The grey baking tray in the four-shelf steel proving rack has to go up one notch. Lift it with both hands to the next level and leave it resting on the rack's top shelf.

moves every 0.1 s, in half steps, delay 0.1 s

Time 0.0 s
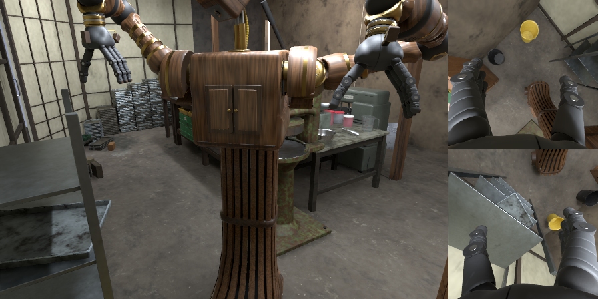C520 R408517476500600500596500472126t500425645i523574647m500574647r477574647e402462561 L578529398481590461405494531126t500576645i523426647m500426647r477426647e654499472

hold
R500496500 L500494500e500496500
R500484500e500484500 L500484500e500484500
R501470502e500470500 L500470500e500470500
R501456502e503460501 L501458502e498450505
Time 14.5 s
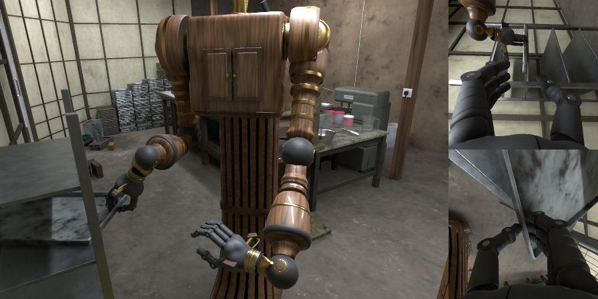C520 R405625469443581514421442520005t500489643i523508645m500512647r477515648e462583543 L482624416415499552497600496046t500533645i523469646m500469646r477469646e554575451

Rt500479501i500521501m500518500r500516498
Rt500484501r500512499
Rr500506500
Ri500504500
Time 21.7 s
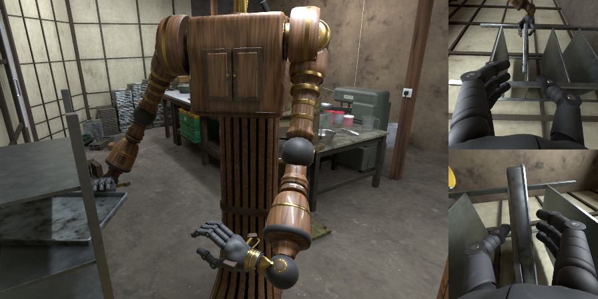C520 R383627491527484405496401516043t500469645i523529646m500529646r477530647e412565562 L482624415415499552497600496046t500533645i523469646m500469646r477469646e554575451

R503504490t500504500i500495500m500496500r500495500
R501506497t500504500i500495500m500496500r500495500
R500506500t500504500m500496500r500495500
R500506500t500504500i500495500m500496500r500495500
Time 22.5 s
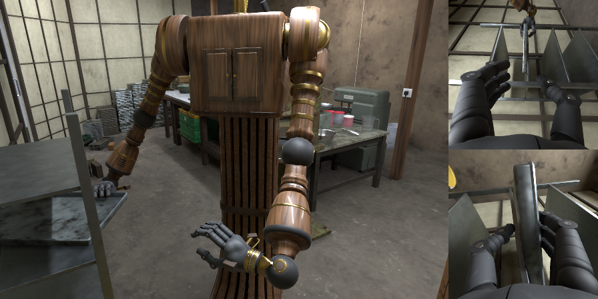C520 R383629489527484405496401516025t500477644i523519646m500520646r477518647e413567559 L481624415415499552497600496046t500533645i523469646m500469646r477469646e554575451

R500502500t500504500i500495500m500496500r500495500
Rt500504500i500495500m500496500r500495500
Rt500504500i500498500m500496500r500495500
Rt500504501i500501500m500496501r500495500
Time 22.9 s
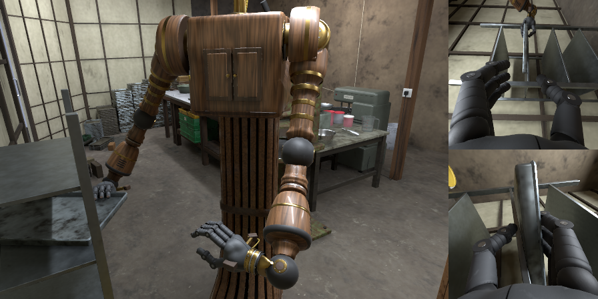C520 R383630489527484405496401516017t500481644i523515647m500516646r477513647e413567558 L482624415415499552497600496046t500533645i523469646m500469646r477469646e554575451

Rt500504501m500496501r500494500
Rt500504500m500495500r500499500
Rt500505500m500499500
R501502502t500506500m500500499
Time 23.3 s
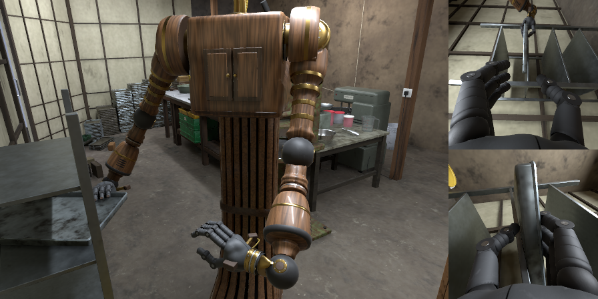C520 R383630489527484405496401515009t500486645i523516647m500512647r477510647e413567558 L482624415415499552497600496046t500533645i523469646m500469646r477469646e554575451

hold
R503500501t500505500
R509498501t500511495i500493498m500491498r500492497
R520496501500500500500t500521488i500486495m500485495r500485494
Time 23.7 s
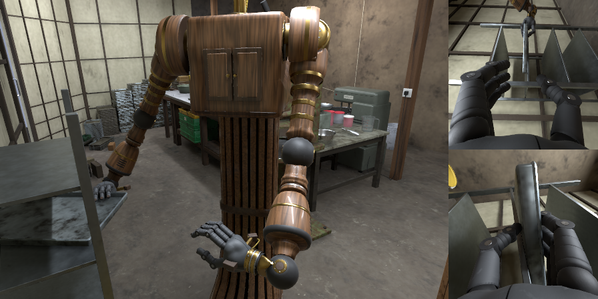C520 R384630489527484405496401515007t500489646i523517647m500514647r477511647e413567558 L481624415415499552497600496046t500533645i523469646m500469646r477469646e554575451

R537494501t500530480i500481492m500480492r500480491
R552494502500502500500t500529480i500484493m500483492r500484493
R566494500t500530480i500486495m500485494
R575494499496502500500i500488496m500487495
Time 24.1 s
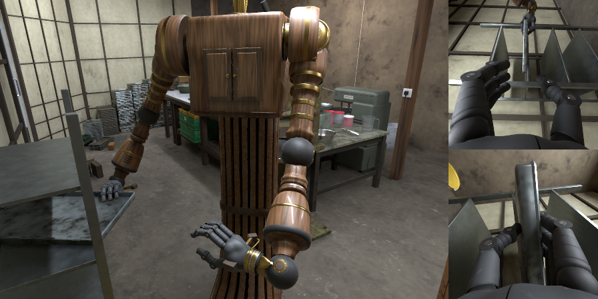C520 R393629489526487404496401513000t500490644i523510644m500507644r477506645e416565566 L481624415415499552497600496046t500533645i523469646m500469646r477469646e554575451

R576494497m500488496
R576496497496502500500
R576498497496502500500
R577496494496502500500
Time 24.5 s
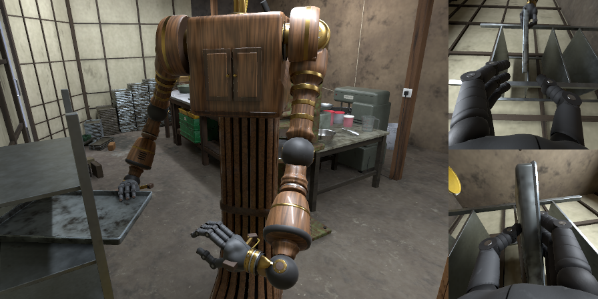C520 R409629488525487404497401513000t500491644i523511645m500508645r477506645e424563575 L481624415415499552497600496046t500533645i523469646m500469646r477469646e554575451

R576496492496502500500
R576496492496504500500
R576498492
R576498490494502500500
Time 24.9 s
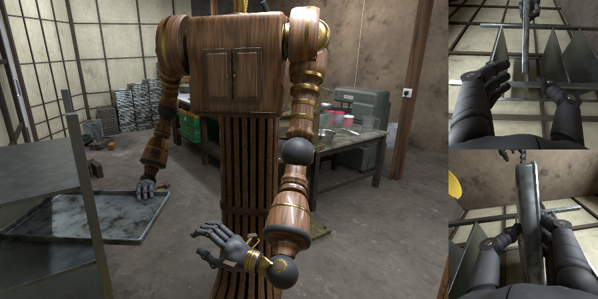C520 R426629487522487403497401513000t500491644i523511645m500508645r477506645e435563580 L481624415415499552497600496046t500533645i523469646m500469646r477469646e554575451

R577496488494504500500
R576496486496504500500
R573498485496504500500
R573498485496504500500
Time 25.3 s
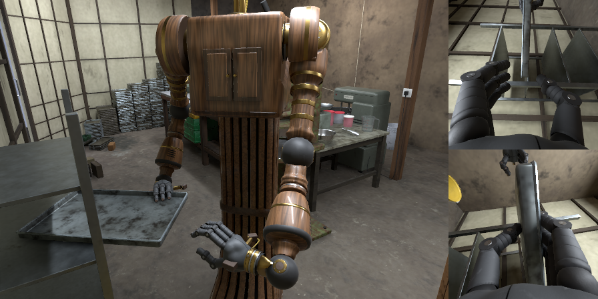C520 R443629484519486403497401513000t500491644i523511645m500508645r477506645e448564582 L481624415415499552497600496046t500533645i523469646m500469646r477469646e554575451

R567498485496504500500
R557498487
R539498489
R523498493496502500500
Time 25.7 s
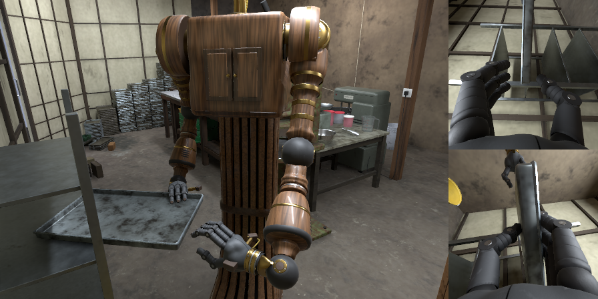C520 R457629481517486402497401513000t500491644i523511645m500508645r477506645e461565582 L482624415415499552497600496046t500533645i523469646m500469646r477469646e554575451

R510498498494502500500
hold
R500496500494498500500
hold
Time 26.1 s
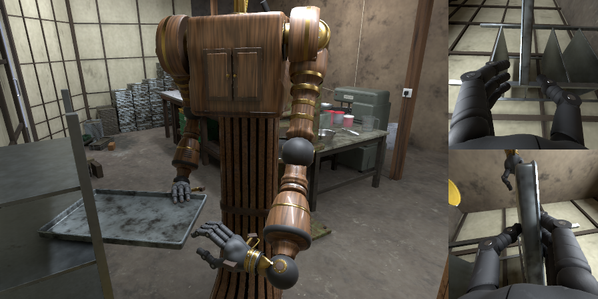C520 R459629480516486402498401514000t500491644i523510645m500507645r477506645e464565581 L481624415415499552497600496046t500533645i523469646m500469646r477469646e554575451

R500498500
L491500504502500499500
L478502509504500499500
L465502515504498499500
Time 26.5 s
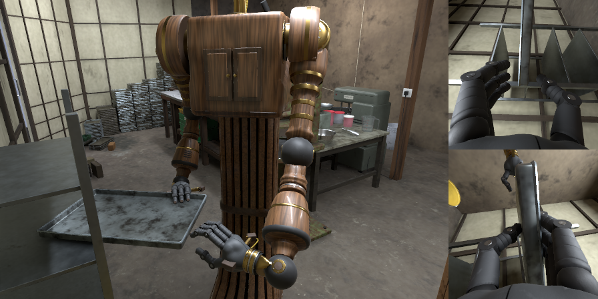C520 R459629480517485402498401515000t500491644i523510645m500507645r477506645e464566581 L480624416415499552497600497046t500533645i523469646m500469646r477469646e553574451

L456504519506498498500
L453504522
L455502523504500499500
R500498500494500500500 L458502525
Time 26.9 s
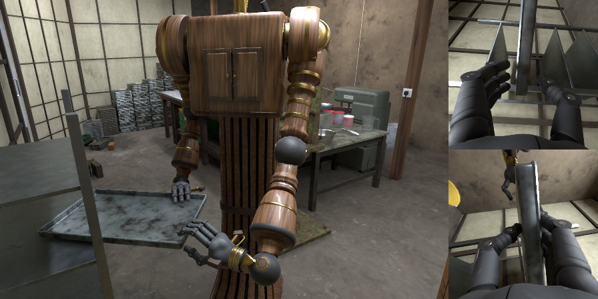C520 R459629480517485402498401515000t500491644i523510645m500507645r477506645e464566581 L470625420414498552498600500046t500533645i523469646m500469646r477469646e548574452

L462500523t500496500i500504500m500504500r500504500
Rt500530479i500489496 L470500518t500495500i500505500m500505500r500505500
L481500512
L491502505t500495500i500505500m500505500r500505500
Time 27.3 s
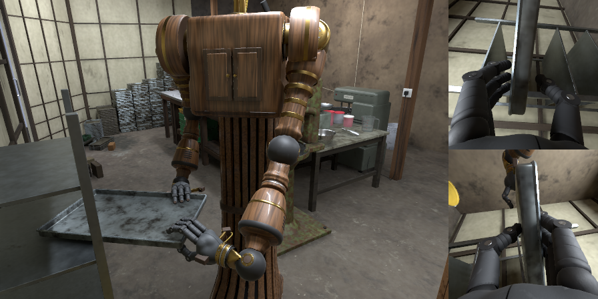C520 R459629480517484403498401516000t500491644i523511645m500507645r477506645e464566580 L463625424414498551499600501040t500530645i523473646m500473646r477473646e544574455

L498506501t500495500i500504500m500504500r500504500
L500506500t500495500i500504500m500504500r500504500
L502506499t500495500i500504500m500504500r500504500
L502506499t500495500i500504500m500504500r500504500
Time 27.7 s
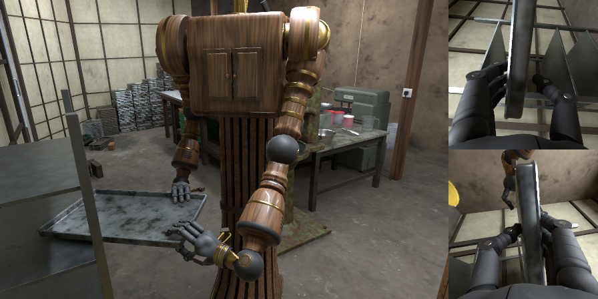C520 R459629480516484403498401516000t500491644i523511645m500507645r477506645e464566580 L462626425414498551498600501030t500525645i523477646m500477646r477477646e543573454

L500504500t500495500i500504500m500504500r500504500
L500504500t500495500i500504500m500504500r500504500
L500502500t500495500i500504500m500504500r500504500
L500502500t500495500i500504500m500504500r500504500
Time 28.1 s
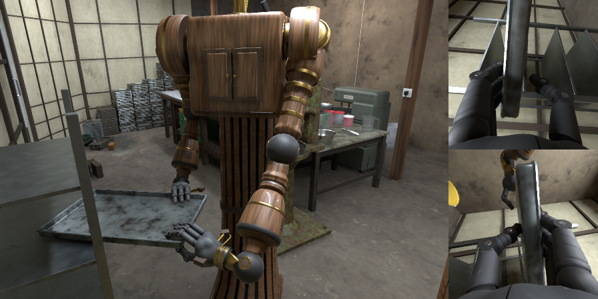C520 R459629480516484403498401516000t500491644i523511645m500507645r477506645e464566580 L462628425414498551499600501020t500520645i523482646m500482646r477482646e542571451

Lt500495500i500504500m500504500r500504500
Ri500489497m500489496r500485493 L501500502t500495500i500504500m500504500r500504500
Lt500495500i500504500m500504500r500504500
Lt500495500i500504500m500504500r500504500
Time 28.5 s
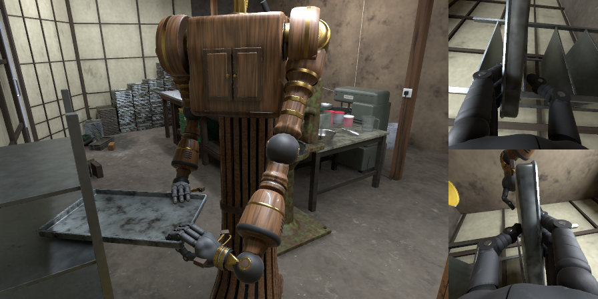C520 R459629480516484403498401515000t500491644i523511645m500508645r477506645e464566580 L462628425414498551499600501011t500514645i523486646m500486646r477486646e542571450

Lt500495500i500504500m500504500r500505500
L500500500t500495500i500505500m500505500r500505500
Lt500495500i500505500m500505500r500505500
Lt500501500i500505500m500505500r500500499
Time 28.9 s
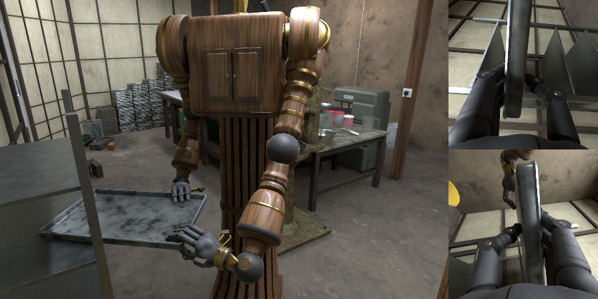C520 R459629480517485403498401515000t500491644i523511646m500508645r477506645e464566580 L462628425414498551499600501002t500510645i523490647m500490647r477490647e542571450

R500498500499502498500t500524486i500490496m500491497r500489495 Lt500493496i500503498m500503498r500504498
Rt500509496i500497499m500497499r500496499 Lt500481489i500509495m500509495r500510495
R501498502496500500500t500499500i500501500m500501500r500501500 Lt500470480i500514492m500514492r500515493
Rt500498500i500503500m500502500r500502500 Lt500469480i500515493m500515493r500516493
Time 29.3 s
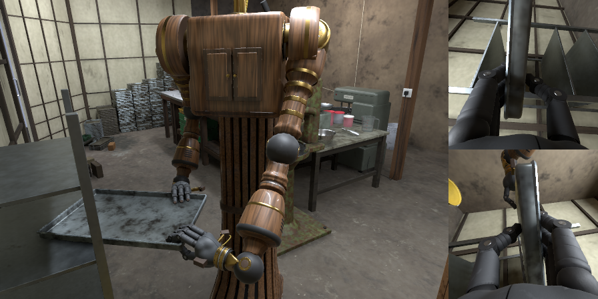C520 R459629480516486402497401514001t500490644i523511645m500508646r477506646e464565581 L462628425414498551499600501000t500509644i523492646m500492646r477492646e542571450

Rt500497500i500504500m500503500r500503500
Rt500497500i500504500m500504500r500504500 Lt500471481
Rt500487500i500512500m500514500r500515500
Rt500487501i500510501m500514501r500514501
